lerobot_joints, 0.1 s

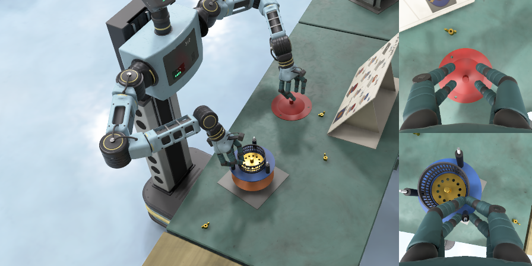R joints 81 66 -85 128 -112 73 -43, 464 -196 956, 39 12 -91, 29 -96 0, 0, tips 18 -6 131, 19 7 131, -19 13 131, -19 -14 131. L joints 61 74 -76 123 -116 67 -53, 456 261 885, 33 -9 -94, -27 -96 0, 35, tips 19 26 131, 19 -26 131, -19 -25 131, -19 26 131. Torso joints 692. Base. Camera 1097 -1034 2292, -46 49 -74, 81 57 -13
{"right_j1.pos": 81.4, "right_j2.pos": 66.2, "right_j3.pos": -85.3, "right_j4.pos": 127.7, "right_j5.pos": -112.1, "right_j6.pos": 72.7, "right_j7.pos": -42.8, "right_grip.pos": 0, "right_thumb_x.pos": 18.5, "right_thumb_y.pos": -6.2, "right_thumb_z.pos": 130.6, "right_index_x.pos": 18.6, "right_index_y.pos": 6.9, "right_index_z.pos": 130.6, "right_middle_x.pos": -18.6, "right_middle_y.pos": 13.0, "right_middle_z.pos": 131.3, "right_ring_x.pos": -18.6, "right_ring_y.pos": -13.7, "right_ring_z.pos": 131.3, "left_j1.pos": 60.9, "left_j2.pos": 73.6, "left_j3.pos": -75.5, "left_j4.pos": 123.2, "left_j5.pos": -116.1, "left_j6.pos": 66.6, "left_j7.pos": -52.9, "left_grip.pos": 32, "left_thumb_x.pos": 18.7, "left_thumb_y.pos": 25.7, "left_thumb_z.pos": 131.2, "left_index_x.pos": 18.6, "left_index_y.pos": -25.7, "left_index_z.pos": 131.4, "left_middle_x.pos": -18.6, "left_middle_y.pos": -25.4, "left_middle_z.pos": 131.2, "left_ring_x.pos": -18.6, "left_ring_y.pos": 25.7, "left_ring_z.pos": 131.3, "t1.pos": 692.1, "forward.pos": 0.0, "left.pos": 0.0, "turn_left.pos": 0.0}

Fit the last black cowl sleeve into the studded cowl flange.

{"right_j1.pos": 81.4, "right_j2.pos": 66.2, "right_j3.pos": -85.3, "right_j4.pos": 127.7, "right_j5.pos": -112.1, "right_j6.pos": 72.7, "right_j7.pos": -42.9, "right_grip.pos": 0, "right_thumb_x.pos": 18.5, "right_thumb_y.pos": -4.8, "right_thumb_z.pos": 129.3, "right_index_x.pos": 18.6, "right_index_y.pos": 4.9, "right_index_z.pos": 129.6, "right_middle_x.pos": -18.6, "right_middle_y.pos": 8.0, "right_middle_z.pos": 129.3, "right_ring_x.pos": -18.6, "right_ring_y.pos": -8.7, "right_ring_z.pos": 129.3, "left_j1.pos": 60.5, "left_j2.pos": 73.4, "left_j3.pos": -75.8, "left_j4.pos": 122.9, "left_j5.pos": -116.6, "left_j6.pos": 66.3, "left_j7.pos": -52.7, "left_grip.pos": 32, "left_thumb_x.pos": 18.7, "left_thumb_y.pos": 26.0, "left_thumb_z.pos": 131.2, "left_index_x.pos": 18.6, "left_index_y.pos": -25.8, "left_index_z.pos": 131.3, "left_middle_x.pos": -18.6, "left_middle_y.pos": -25.9, "left_middle_z.pos": 131.1, "left_ring_x.pos": -18.6, "left_ring_y.pos": 25.8, "left_ring_z.pos": 131.3, "t1.pos": 692.1, "forward.pos": 0.0, "left.pos": 0.0, "turn_left.pos": 0.0}
